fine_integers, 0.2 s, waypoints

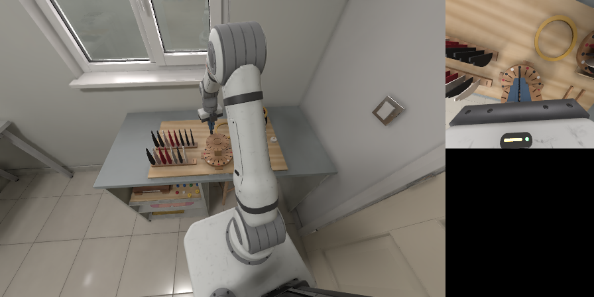R 586 -31 171, 2 1 -100, 11 -99 0, 2. Base. Head -20 52. Camera -6 124 760, 58 -22 -78, -35 -94 0
58608,-3145,17112,-31306,-1702,-355,187,0,0,0,-3548,9018

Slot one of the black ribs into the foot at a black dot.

58402,-3167,16088,-31305,-1708,-339,21,1,0,0,-3544,9017
